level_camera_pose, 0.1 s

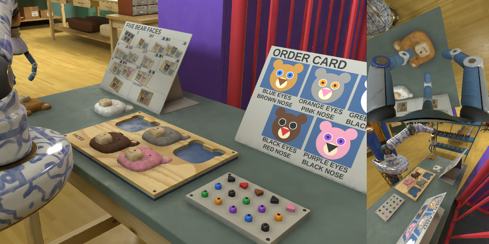R -588 379 1318, 0 100 0, 12 0 99, 62, tips 0 -39 146, 33 20 146, -34 19 147. Base. Camera 488, 0 38 92, 100 0 0
R353595579500600500512500599062t500500500i500500500m500500500 B500500500

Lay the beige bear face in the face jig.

R353596579500600501511499599061t500501500m501500500
